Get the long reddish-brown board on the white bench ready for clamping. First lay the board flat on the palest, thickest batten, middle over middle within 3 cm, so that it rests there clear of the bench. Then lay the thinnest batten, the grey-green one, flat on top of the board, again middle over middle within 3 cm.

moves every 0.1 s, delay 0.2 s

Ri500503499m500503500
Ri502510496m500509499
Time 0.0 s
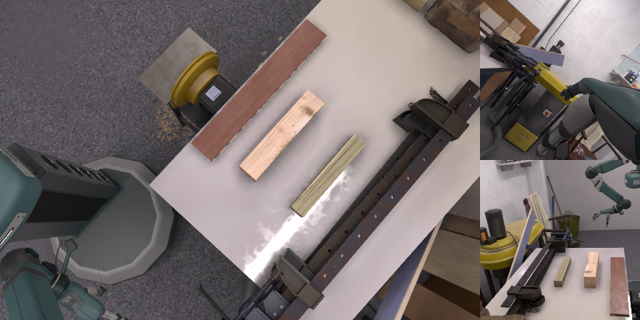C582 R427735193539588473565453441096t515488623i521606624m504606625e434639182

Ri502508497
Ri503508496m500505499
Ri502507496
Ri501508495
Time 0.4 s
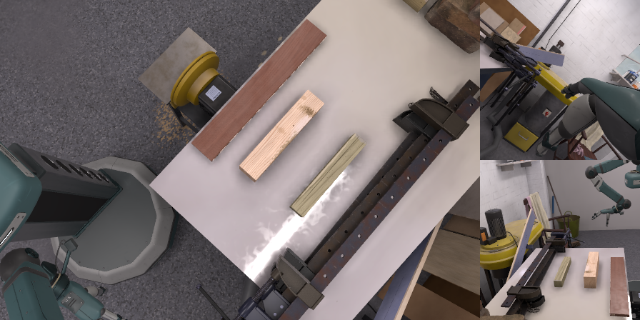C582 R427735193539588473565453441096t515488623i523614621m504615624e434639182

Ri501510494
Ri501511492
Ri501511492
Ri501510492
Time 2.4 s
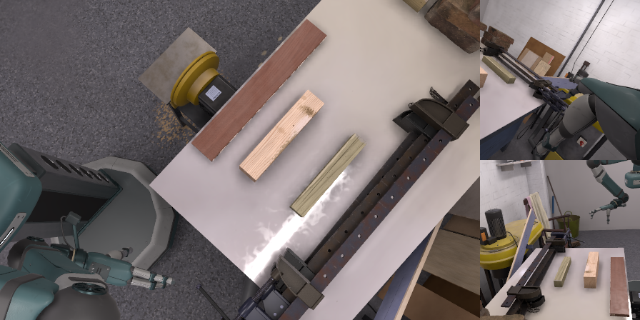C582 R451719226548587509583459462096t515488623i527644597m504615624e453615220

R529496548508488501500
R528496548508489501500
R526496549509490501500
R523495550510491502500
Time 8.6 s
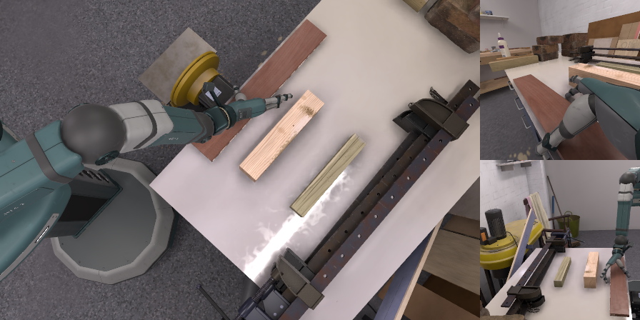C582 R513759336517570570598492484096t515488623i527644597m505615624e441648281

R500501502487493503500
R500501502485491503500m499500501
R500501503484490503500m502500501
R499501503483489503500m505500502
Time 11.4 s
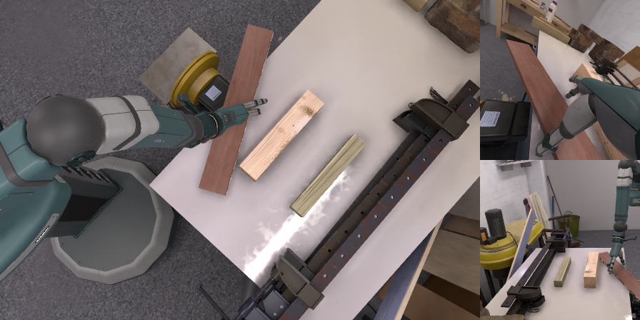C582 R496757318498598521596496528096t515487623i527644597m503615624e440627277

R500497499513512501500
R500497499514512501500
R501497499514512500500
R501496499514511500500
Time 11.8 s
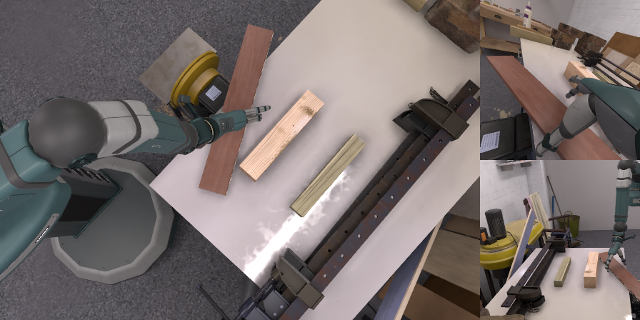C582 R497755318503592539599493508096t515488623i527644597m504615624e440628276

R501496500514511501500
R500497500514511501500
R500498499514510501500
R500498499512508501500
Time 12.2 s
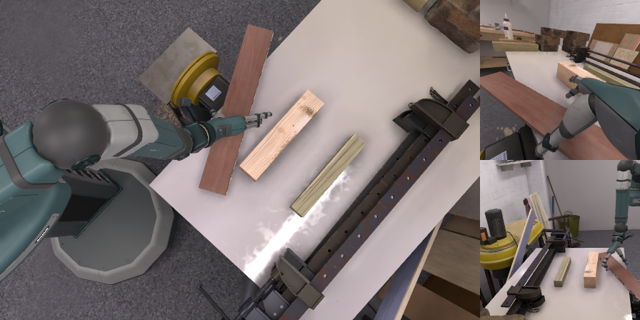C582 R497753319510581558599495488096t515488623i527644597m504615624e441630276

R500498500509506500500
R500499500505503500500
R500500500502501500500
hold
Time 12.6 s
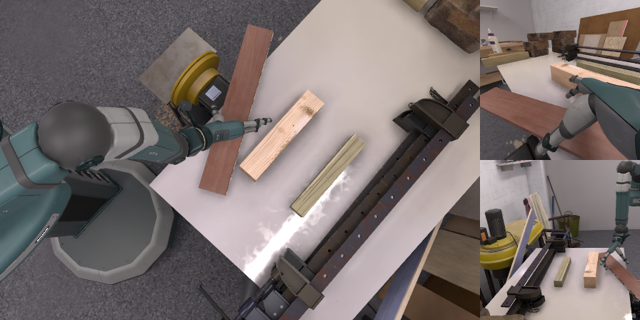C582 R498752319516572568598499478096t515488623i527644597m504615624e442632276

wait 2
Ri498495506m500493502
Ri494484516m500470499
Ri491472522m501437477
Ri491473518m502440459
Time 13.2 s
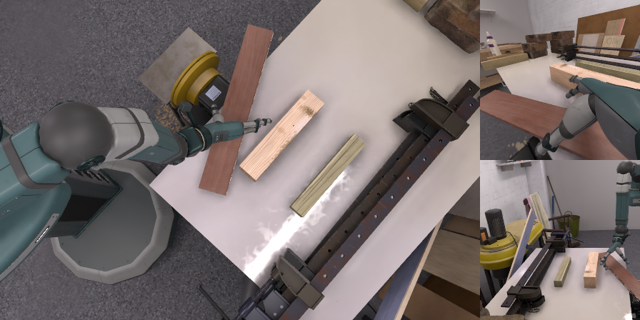C582 R498752319517571569597499477096t515488623i526643598m504614624e442632276

Ri494477512m503463455
hold
hold
Rm500499495
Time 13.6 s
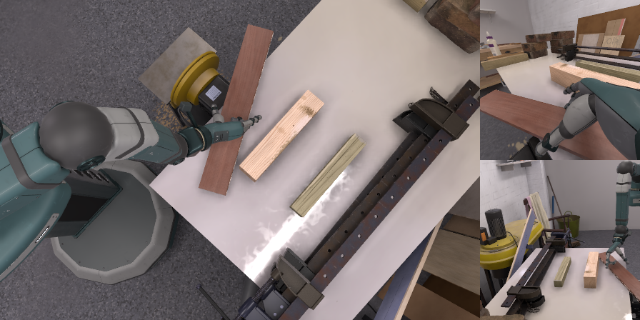C582 R498752319517571569597499477074t515488623i516610622m506545582e442632276

hold
Rt500504501i500495502
R500504501t500502501i500498501
R500510503
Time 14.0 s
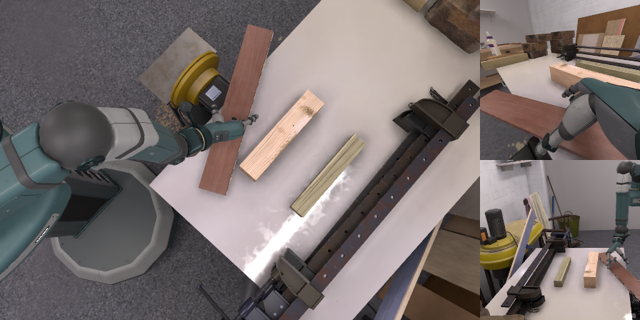C582 R498752319517571569597499477071t515488623i515606623m506543574e442632276

R500514504t500499500
R500515503
R500513501500500500500
R499511500
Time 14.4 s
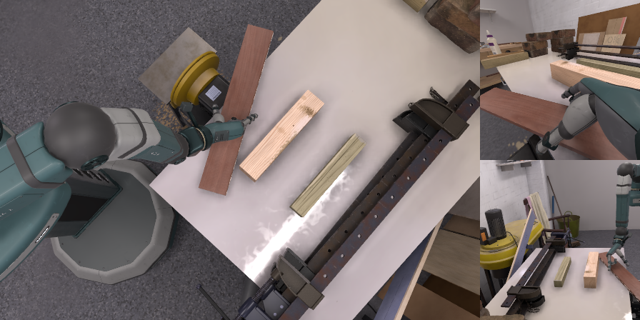C582 R498756320516571569597500478069t515489624i515604624m506543574e442637277

R500507500
hold
hold
R499503500t500501500i499499500m500501501
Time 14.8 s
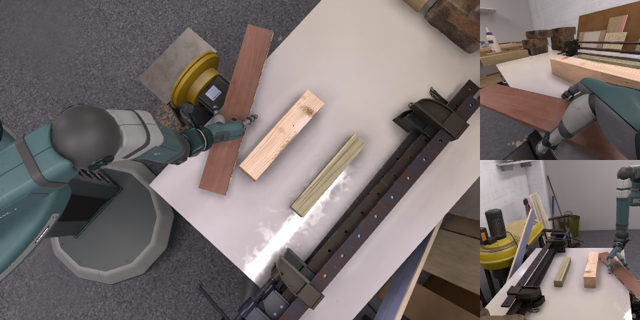C582 R498760320516571569597499478069t515489623i515604624m506543574e443640278

Rt500505501i499495501
Rt500506501i499496501
Ri499491501
Rt500501500
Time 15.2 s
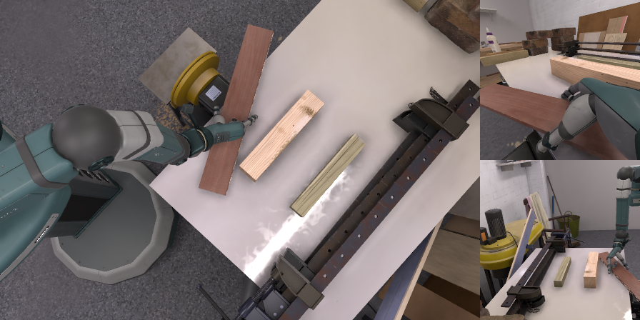C582 R498760320517571569598499478066t516492624i516603624m506543574e443640277

hold
Ri498492501
Ri498491501
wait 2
Ri499492501
hold
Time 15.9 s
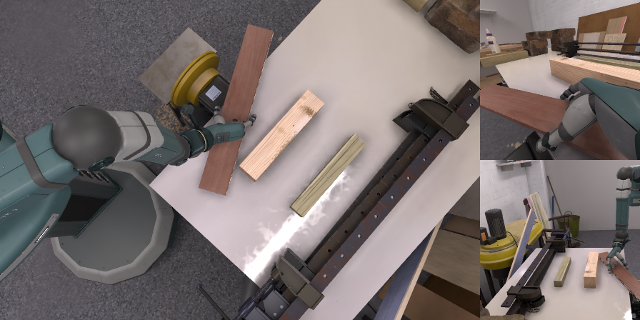C582 R498760320517570569597498478063t516492624i517597625m506544575e443640277

Rt499503501i498497501
Rt499519502i499482501m500500498
Rt500534501i500467499m500500497
R498504502t500543498i501457495
Ri501462494m500500497
Rt500537496i501461493m500500497
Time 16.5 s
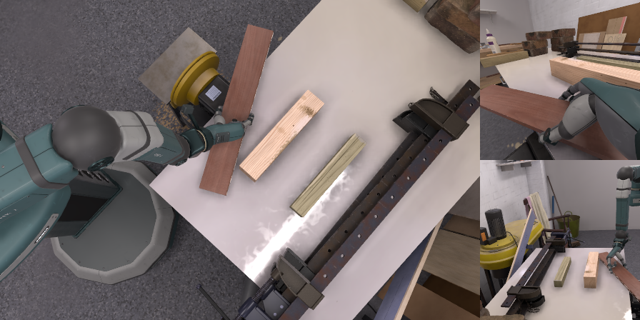C582 R498759320517570569597498478049t517503626i518589626m506544572e443640277

Rm500500497
Rm501500497
Rm501500497
hold
R498500501m500500497
R498492501
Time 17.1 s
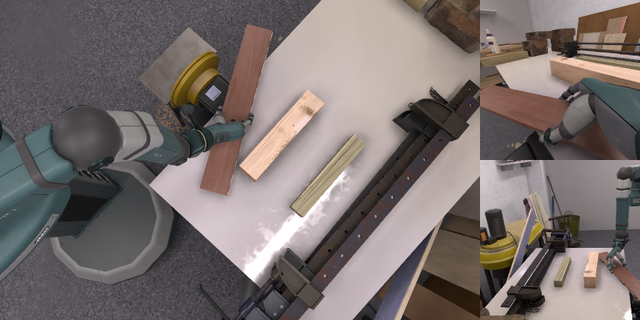C582 R498759320517570569597498478049t517503625i518589626m507544567e443640277

R499481501t501537496m500500497
R499470501
R499462501
R499456501t505537496m500501499
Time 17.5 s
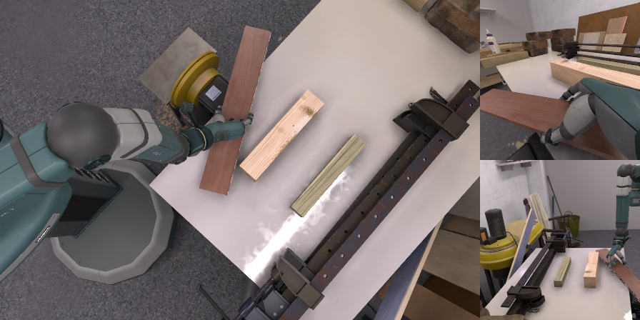C582 R498755320516571569597500478048t514503625i516588626m507544564e442636277

R500458501
R499464500
R499477500
R499489501
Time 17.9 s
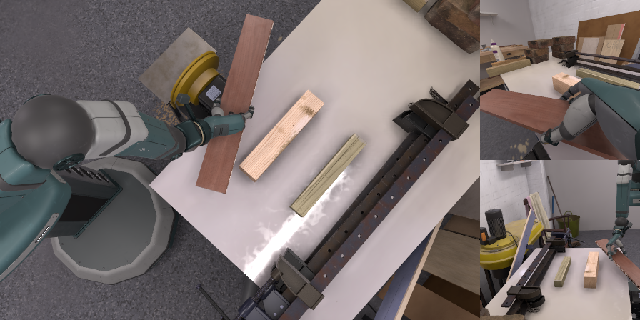C582 R498738320516571569597500478049t515503625i516588626m507545563e439621275

hold
hold
hold
hold
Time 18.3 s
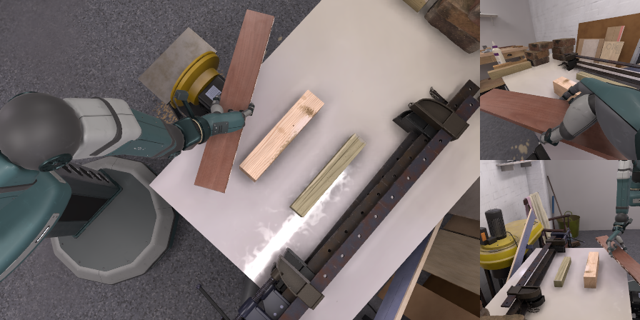C582 R498734320516571569597500478049t515503625i516588626m507545563e437615274

R508499493501502500500
R518499486501504500500
R527499480500506500500
R532499476500506500500
R534499474500507499500
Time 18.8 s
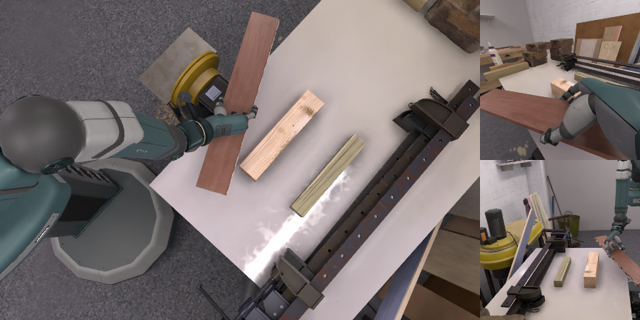C582 R503734317519570569597500474049t515503625i516588626m507545563e439616271

R535499473500507499500
R533499474500506500500
R530500476500506500500
R525502480500505500500
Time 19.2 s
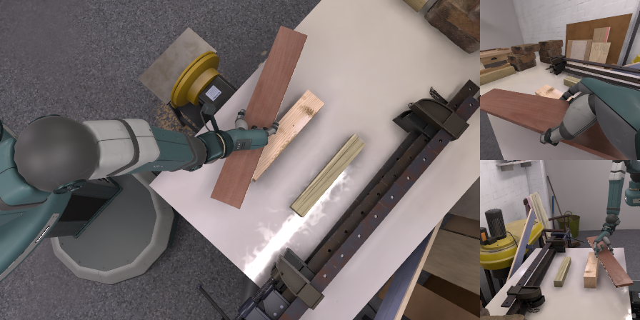C582 R515734308524570567594500466049t515503625i516588626m507545563e442619266

R520506483500504499500
R514511488
R508514493500502500500
R503514497
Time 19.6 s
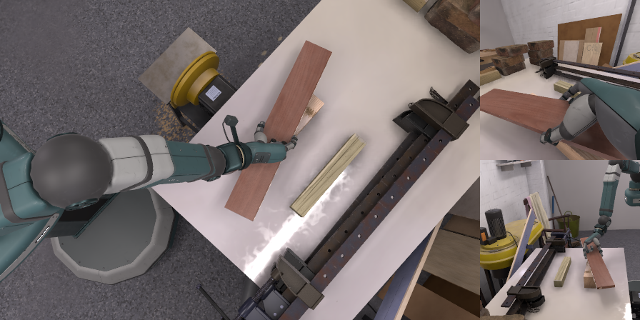C582 R527736300529571565592500460049t516503625i516588626m507545563e446623262

R501511498
R499506499
hold
hold
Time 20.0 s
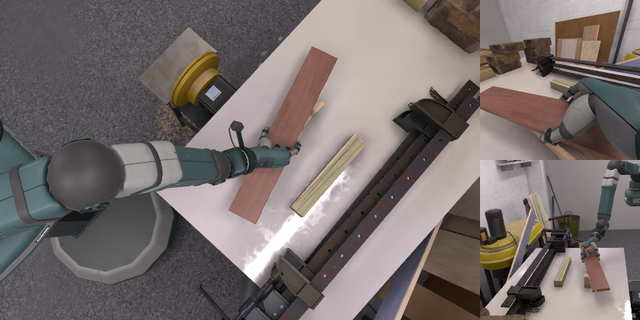C582 R529741299529571564591500459049t516503625i516588626m507545563e448628261

hold
R500500500t501519500i501480499
Rt499500500i500500501
Rt500498500i500502500
R499499500500500500500t500496500i500504500
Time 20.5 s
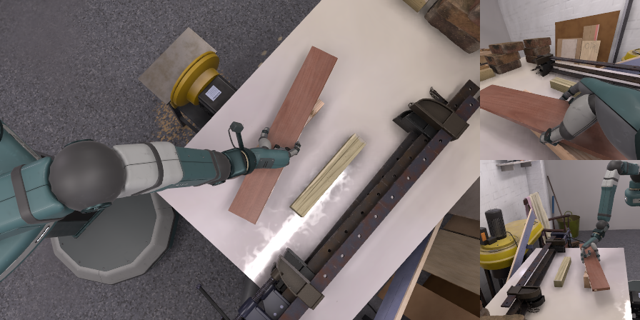C582 R529742298530570564591500459049t516502625i516589626m507545563e448629261

Rt501491499i500511499m500499503
Rt501489498i500513498m500499507
Rt500494499i500508499m500498507
Rm500499507
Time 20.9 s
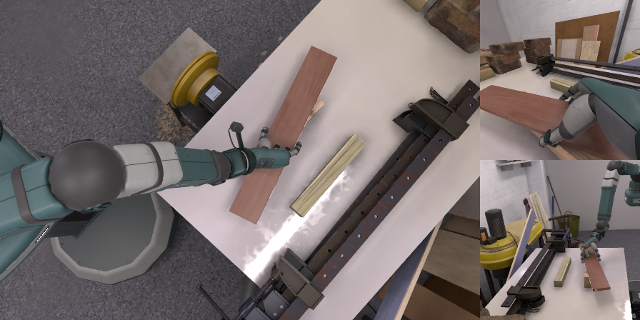C582 R529742299530570564591500459058t515497625i516595626m507545563e448629261

R500500499m500500505
hold
hold
hold
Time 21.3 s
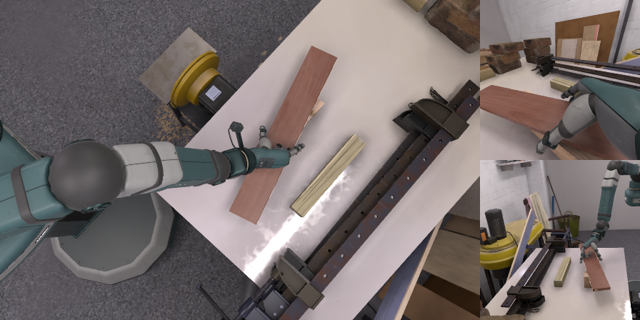C582 R529742298530570564591500459067t515491624i516603625m507543572e448629261

R500490500m500500501
R501480499
R506472496500501501500
R512472490500503503500
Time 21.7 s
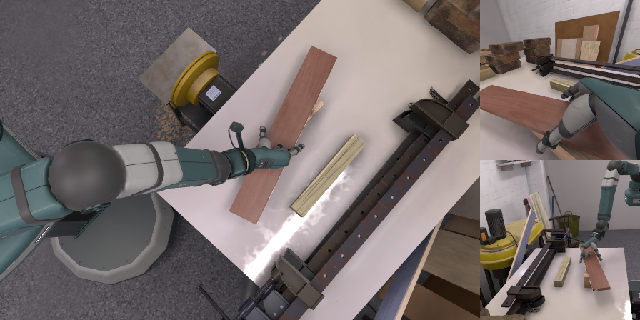C582 R529741298530570564591500458068t515491624i516603625m507543574e447628261

R525480481501506505500
R535491473501508507500
R541498469501509509500
R542499467502510509500
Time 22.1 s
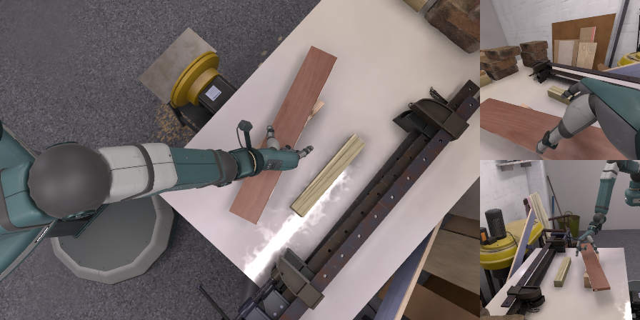C582 R534730294530571564589503455067t515491624i516603625m507543574e446620258

R542499466502510508500
R541502466502509508500
R534513472501507506500
R525524478501505505500
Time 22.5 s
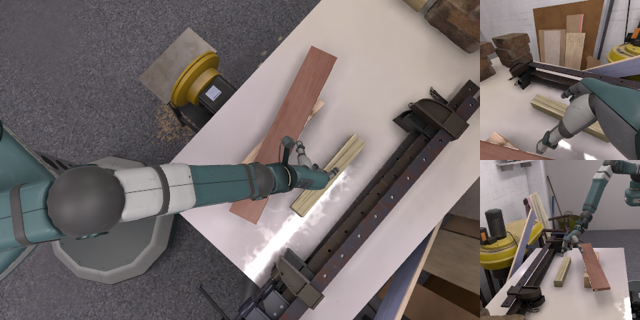C582 R552730282529573561581515443067t515491624i516603625m507543574e450627252

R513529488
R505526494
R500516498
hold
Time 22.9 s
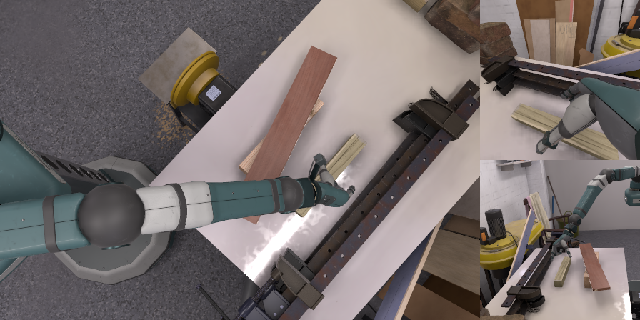C582 R563738274528575560575522438067t515491624i516603625m507543574e453643248

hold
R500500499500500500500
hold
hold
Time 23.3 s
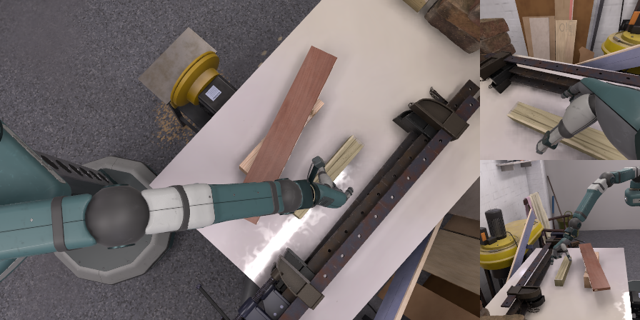C582 R563742273528575560575522437067t515491624i516603625m507543574e454647248

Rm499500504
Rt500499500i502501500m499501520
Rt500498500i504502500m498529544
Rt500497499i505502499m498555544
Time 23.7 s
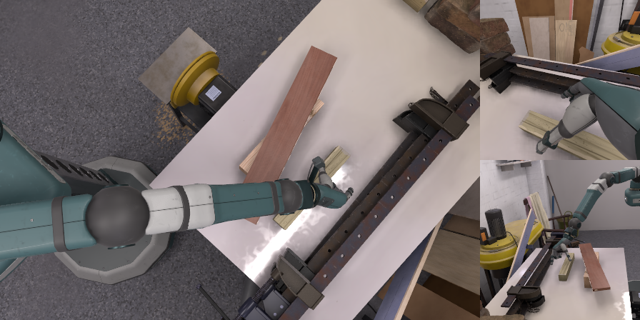C582 R563742273528575560575522437067t515491624i516603625m506543577e454647248

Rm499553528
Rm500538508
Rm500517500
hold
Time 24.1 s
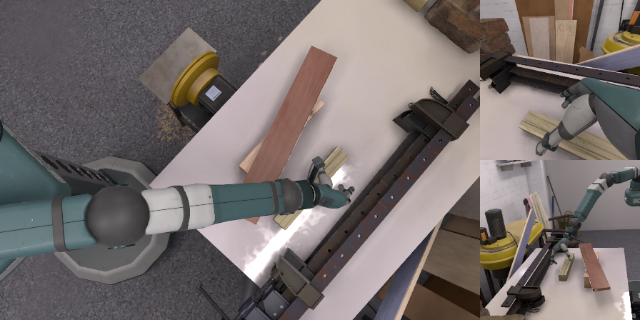C582 R563742273528575560575522437092t515488623i520603625m504589625e454647248

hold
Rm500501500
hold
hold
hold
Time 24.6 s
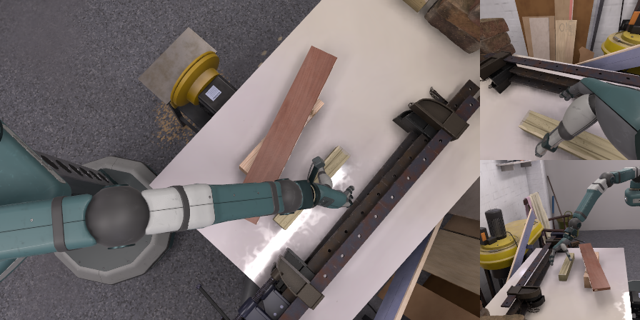C582 R563742273528575560575522437096t516487623i521601626m504606625e454647248

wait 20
R492501496500500499500t500513502i500495500m500492500
R484503491500501498500t500516502i500491500m500488500
R477504486500501497500m500488500
R474507485500501496500t499503500i501496498m500495500
R475511487500501497500t499502500i501501499m500495500
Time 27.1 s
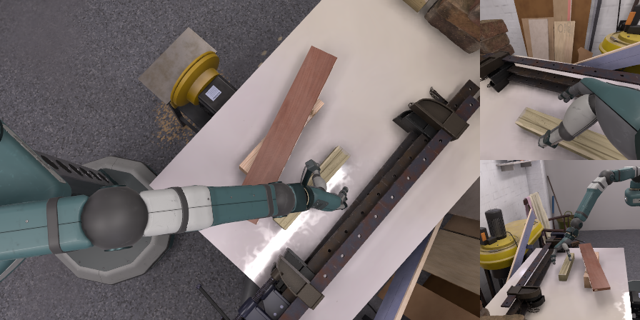C582 R559743271530574560575520437080t516500625i520593627m504597625e454643247

R480516491500500498500t500499500i500502500m500499500
R489518496t500509500i500496500m500497500
R495520500t500501500i500497500m500498500
R499517501500500500500t500510500i500493500m500495500
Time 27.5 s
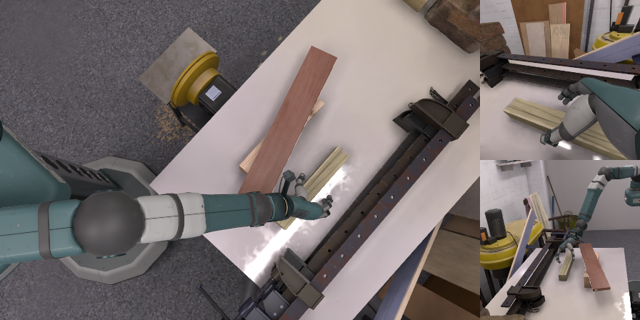C582 R550748266534573559575517436075t515502625i521593626m504592625e453638245

R499513501t500499500i500499500m500499500
R500507500t500497499i500501500
hold
hold
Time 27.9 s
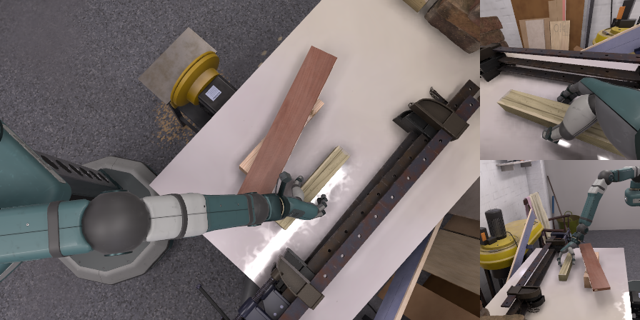C582 R549755266534573559575517436065t515508625i521587626m504589625e454644245

Rt500499500
Rt500506500i500496500m500495500
hold
Rm500495500
Rt500505500i500496500m500495500
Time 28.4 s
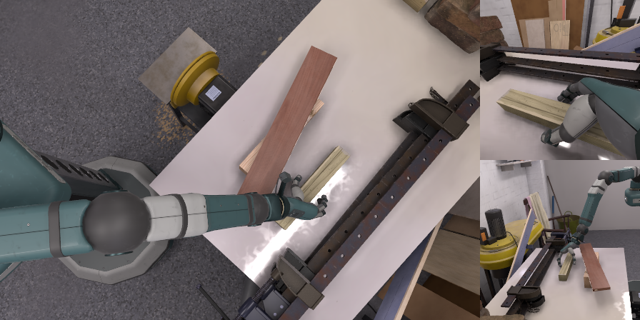C582 R549755266534573559575517436069t515505624i521589626m504589625e454644245

Rt500505500i500496500m500495500
Ri500496500m500495500
Rt500504500i500495500m500495500
Rt500504500i500495500m500495500
